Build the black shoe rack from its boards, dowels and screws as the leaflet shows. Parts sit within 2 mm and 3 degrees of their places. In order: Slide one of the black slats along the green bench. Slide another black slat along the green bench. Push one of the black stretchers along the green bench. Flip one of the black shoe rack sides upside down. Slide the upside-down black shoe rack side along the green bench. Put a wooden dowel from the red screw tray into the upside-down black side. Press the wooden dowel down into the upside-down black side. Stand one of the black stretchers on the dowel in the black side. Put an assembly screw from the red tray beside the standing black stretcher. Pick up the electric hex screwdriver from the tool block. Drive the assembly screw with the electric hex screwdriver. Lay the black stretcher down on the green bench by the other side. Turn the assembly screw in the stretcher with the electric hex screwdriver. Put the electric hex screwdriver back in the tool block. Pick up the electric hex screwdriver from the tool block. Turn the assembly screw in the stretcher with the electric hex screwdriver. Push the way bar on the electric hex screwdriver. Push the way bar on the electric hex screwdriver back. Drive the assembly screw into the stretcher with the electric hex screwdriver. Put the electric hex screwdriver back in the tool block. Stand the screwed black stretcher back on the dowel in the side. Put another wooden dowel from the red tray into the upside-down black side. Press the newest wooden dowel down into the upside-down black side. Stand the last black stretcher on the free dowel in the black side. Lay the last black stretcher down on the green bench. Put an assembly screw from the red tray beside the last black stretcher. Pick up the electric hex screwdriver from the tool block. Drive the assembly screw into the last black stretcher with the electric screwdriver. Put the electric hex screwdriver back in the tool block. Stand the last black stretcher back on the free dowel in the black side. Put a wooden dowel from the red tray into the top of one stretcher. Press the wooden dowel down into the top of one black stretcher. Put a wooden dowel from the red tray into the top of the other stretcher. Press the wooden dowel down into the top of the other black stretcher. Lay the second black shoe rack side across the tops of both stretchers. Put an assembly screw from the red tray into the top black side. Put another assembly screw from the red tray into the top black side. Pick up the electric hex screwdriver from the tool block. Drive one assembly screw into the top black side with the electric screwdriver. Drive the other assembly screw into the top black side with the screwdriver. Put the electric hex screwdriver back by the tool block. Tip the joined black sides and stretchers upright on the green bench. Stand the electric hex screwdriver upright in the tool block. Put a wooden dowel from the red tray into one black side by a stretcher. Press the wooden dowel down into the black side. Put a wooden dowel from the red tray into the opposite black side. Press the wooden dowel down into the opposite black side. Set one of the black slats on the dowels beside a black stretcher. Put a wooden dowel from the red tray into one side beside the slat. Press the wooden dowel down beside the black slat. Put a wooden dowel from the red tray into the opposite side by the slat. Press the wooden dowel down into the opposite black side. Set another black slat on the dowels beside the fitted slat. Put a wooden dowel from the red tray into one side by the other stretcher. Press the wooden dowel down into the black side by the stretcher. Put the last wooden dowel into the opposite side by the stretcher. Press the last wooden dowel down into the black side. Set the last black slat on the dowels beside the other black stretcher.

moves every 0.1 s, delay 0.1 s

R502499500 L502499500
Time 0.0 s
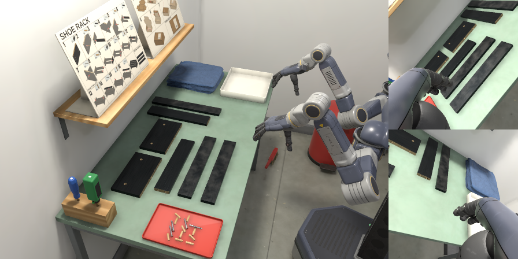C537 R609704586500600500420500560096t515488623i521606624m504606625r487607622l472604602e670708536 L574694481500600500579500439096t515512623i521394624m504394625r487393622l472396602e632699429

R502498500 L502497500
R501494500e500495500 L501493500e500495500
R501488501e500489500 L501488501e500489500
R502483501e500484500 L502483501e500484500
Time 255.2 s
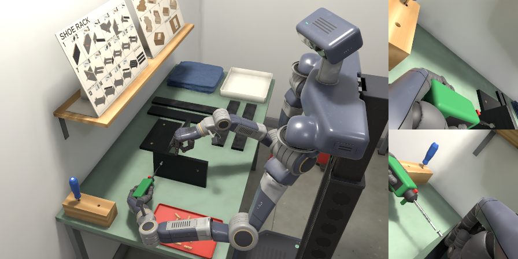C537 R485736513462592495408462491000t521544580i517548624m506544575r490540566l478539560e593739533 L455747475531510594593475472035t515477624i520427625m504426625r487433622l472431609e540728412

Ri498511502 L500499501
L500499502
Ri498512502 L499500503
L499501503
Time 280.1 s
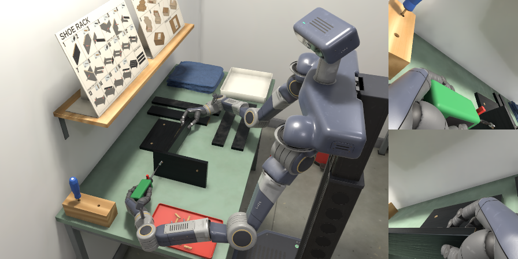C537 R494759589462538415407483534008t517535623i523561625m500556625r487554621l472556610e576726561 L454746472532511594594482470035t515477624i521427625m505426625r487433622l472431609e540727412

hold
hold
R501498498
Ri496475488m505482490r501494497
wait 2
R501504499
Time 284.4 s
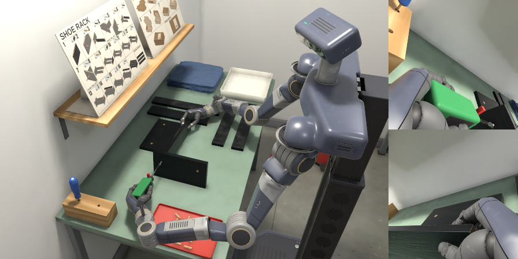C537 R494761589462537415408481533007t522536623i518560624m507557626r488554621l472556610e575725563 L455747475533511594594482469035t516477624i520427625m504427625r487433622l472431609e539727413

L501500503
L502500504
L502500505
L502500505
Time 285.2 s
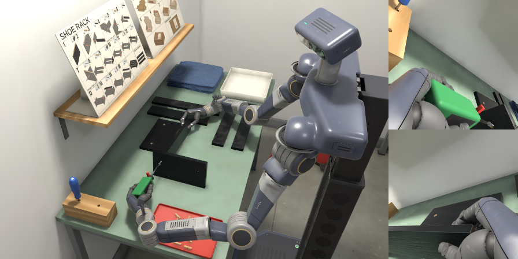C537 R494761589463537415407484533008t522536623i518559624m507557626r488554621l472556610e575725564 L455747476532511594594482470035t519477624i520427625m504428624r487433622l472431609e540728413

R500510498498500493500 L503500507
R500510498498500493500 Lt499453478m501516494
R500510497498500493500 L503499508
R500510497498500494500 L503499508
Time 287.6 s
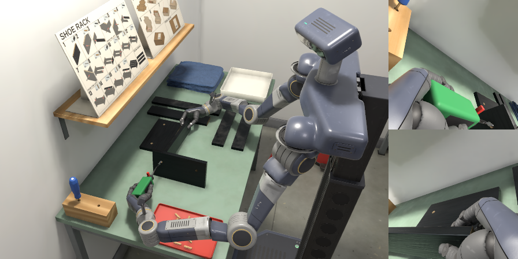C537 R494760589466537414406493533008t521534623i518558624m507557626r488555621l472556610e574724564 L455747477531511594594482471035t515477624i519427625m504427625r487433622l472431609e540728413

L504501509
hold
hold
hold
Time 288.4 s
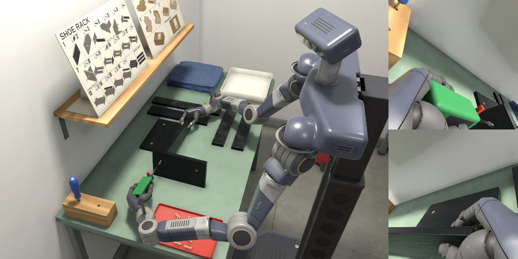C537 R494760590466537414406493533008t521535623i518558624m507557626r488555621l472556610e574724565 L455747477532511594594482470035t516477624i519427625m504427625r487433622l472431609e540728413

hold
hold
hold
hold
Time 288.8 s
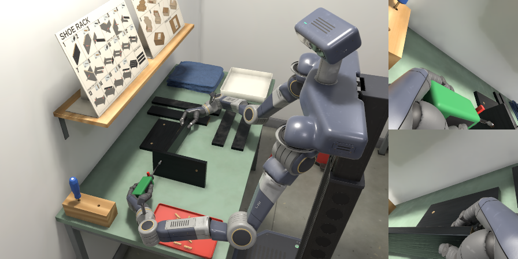C537 R494760590466537414406493533008t521535623i518558624m507557626r488555621l472556610e574724564 L455747477532511594594482470035t515477624i519427625m504427625r487433622l472431609e540728413

hold
hold
R502512496501500501500
R503515496503501506500
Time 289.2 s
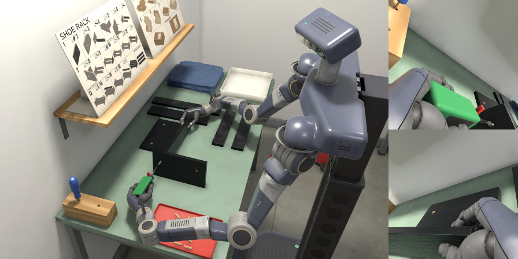C537 R494760590466537413406493533008t521534623i518558624m507557626r488555621l472556610e574724564 L455747477532511594594482470035t515477624i519427625m504427625r487433622l472431609e540728413

R503517495503501508500
R503518495503501507500
R502517495502501503500
hold
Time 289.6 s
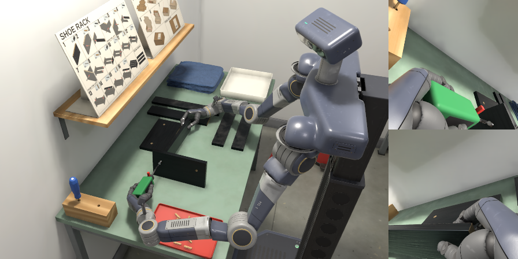C537 R494761590460536416409478534007t525537622i518560624m507557626r488554621l472556610e575724565 L455747477532511594594482470035t515477624i520427625m504427625r487432622l472431609e540728413

hold
hold
R502515495502501500500
R502517495503501504500t497542473i502476488r500495498 Lm501518494r500502499
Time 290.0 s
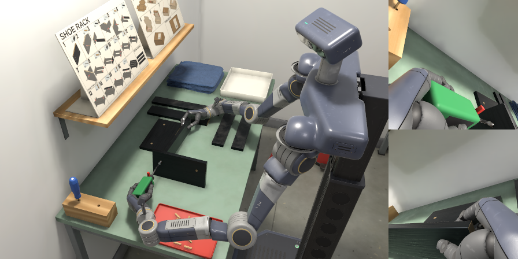C537 R494762590459536416409476534006t527538622i518560624m507557626r488553621l472556610e575724565 L455747477532511594594482470035t515477624i520427625m504427625r487432622l472431609e540728413

R502518495503501506500
R502518495503501506500
R501516495502501502500
hold
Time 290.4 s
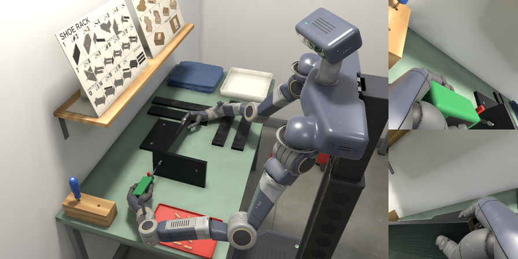C537 R495763590454534418414462534003t531542620i519562625m507558626r488552620l472556610e575723567 L455747477532511594594482470035t515477624i520427625m504427625r487433621l472431609e540728413

R500515495499500498500t492537476
hold
hold
R502514494498500497500 Lr500499500
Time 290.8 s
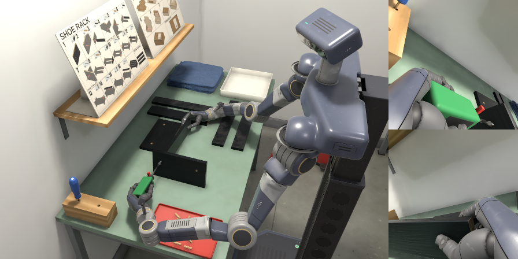C537 R495763590453535419414461533003t532542620i519562625m507558626r488551620l473556610e575723567 L455747477532511594594482470035t515477624i520427625m504427625r487434621l472431609e540728413

R504513494498500496500
R506513493498500495500
R506512493498500495500
R506512493
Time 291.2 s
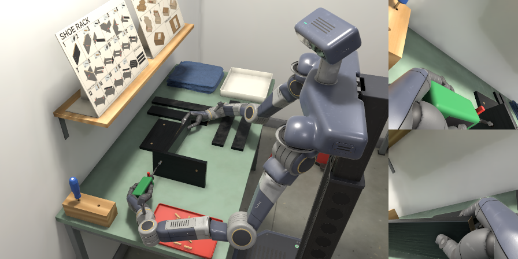C537 R495763589454535419413463533003t531543620i519563625m507559626r487553621l473556610e576725565 L455747477532511594594482470035t514477624i520427625m504426625r487433621l472431609e540728413

hold
hold
R504513494497499492500
R503514494495499488500
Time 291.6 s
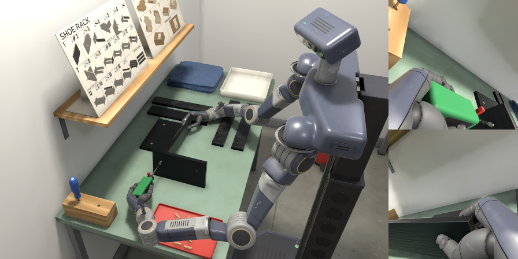C537 R496763589454535419413463534004t531543620i519563625m507560627r487554621l473556610e576725564 L455747477532511594594482470035t513477624i520427625m504426625r487432621l472431609e540728413

R503515494495499486500
R503515494495498486500
R503516494
hold
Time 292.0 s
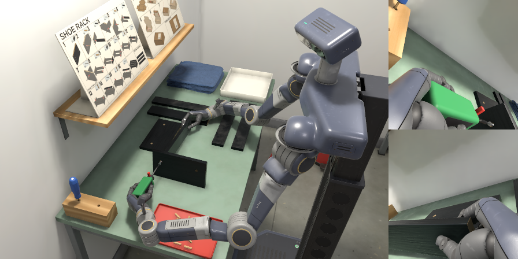C537 R496763589459537417409475534005t530541621i519563625m508560627r487556622l475557610e576725564 L455747477532511594594482470035t513477624i520427625m504426625r487432621l472431609e540728413

hold
R504516494497499491500 Lt502454479r500501500
R504515494496499489500
R503515494496499488500
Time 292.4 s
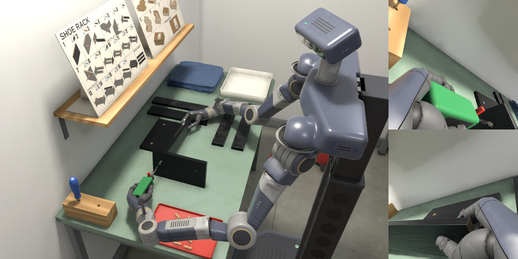C537 R496763589460537416408479534006t530541621i519563625m508560627r487557622l475557610e576725564 L455747477532511594594482470035t513477624i520427625m504426625r487433621l472431609e540728413

R503515494496499488500t494539474r502492497l498497499
hold
hold
L502499502
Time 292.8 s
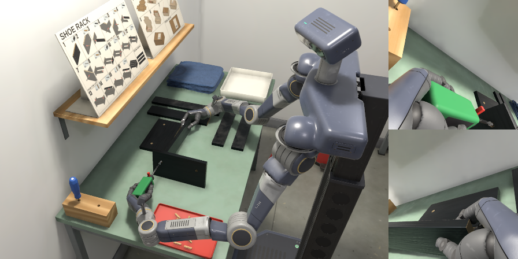C537 R495763589464537415407486533007t529539622i519562625m508560627r487558622l475557609e575725564 L455747477532511594594482470035t513477624i520427625m504426625r487433621l472431609e540728413

L502499503
L503500505t503454478
L503500506
L504500507
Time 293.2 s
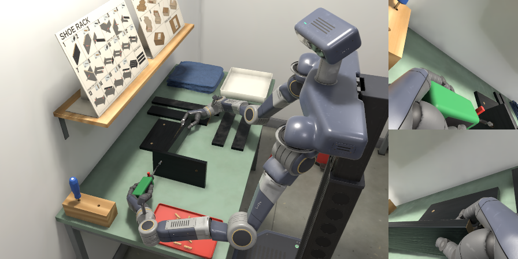C537 R495763589464537415407487533007t529539622i519562625m508560627r488558622l476557609e575725565 L455747477532511594594482471035t513477624i520427625m504426625r487433621l472431609e540728413

L504500508
L504500509
hold
L505500509
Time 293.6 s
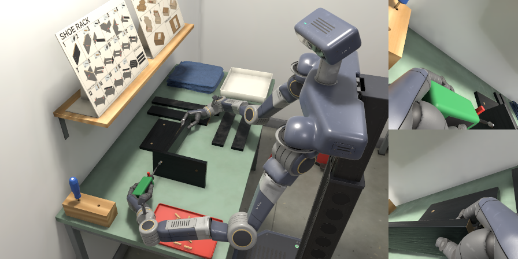C537 R495763590464537415407487534006t529540622i519562625m508560627r488558622l475557609e575725565 L455747477531511594594482471035t514477624i520427625m504427625r487433621l472431609e540728413

L505500509
L505500510
hold
L505500510
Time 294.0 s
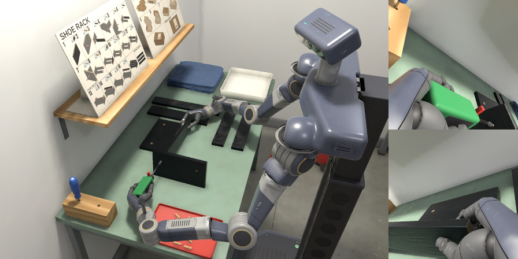C537 R495763590464537415407487534006t529540622i519562625m508560627r488558622l475557609e575725565 L455747478531511594594482471035t514477624i520427625m504427625r487433621l472431609e540728413

hold
L505500510
L505500510
L505500510
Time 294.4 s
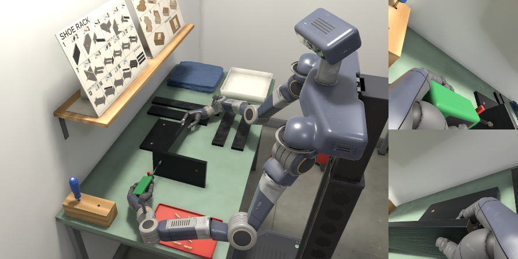C537 R495763590464537415407487534007t529540622i519562625m508560627r488558622l475557609e575725565 L455747478532511594594482471035t515477624i519427625m504427625r487434621l472431609e540728413

hold
Lt492453478m501513496
hold
L503500505
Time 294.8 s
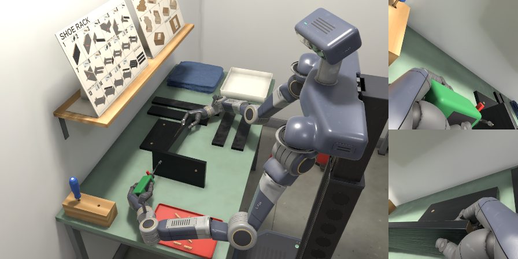C537 R496763590464537415407487534007t529538622i519561624m508560627r488558622l475557609e575725565 L455747478532511594594481471034t522477624i518427625m503430624r487434621l472431609e540728414

L502500502
hold
R503515493498500494500 Lt491453477i502533488m502514495
hold
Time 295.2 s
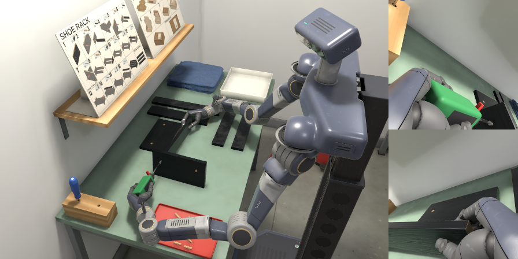C537 R496763590464537414407487533007t529538622i519561624m508560627r488558622l476557609e576725565 L455747478533511594593481470034t522477624i518426625m503430625r487434621l472431609e540728414

hold
hold
hold
L501499504
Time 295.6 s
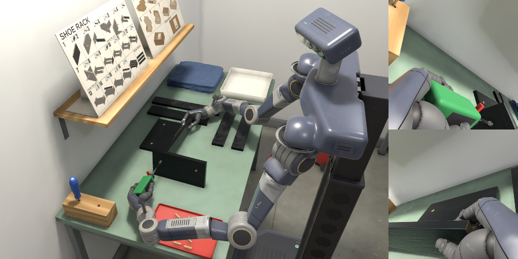C537 R496763590464537414407487534007t529538622i519561624m508560627r488558622l476557609e575725565 L455747478532511594594481470034t520477624i518426625m503429625r487434621l472431609e540728414

L501499506500502502500
L501499507
L502500508499502502500
L502499508499503502500
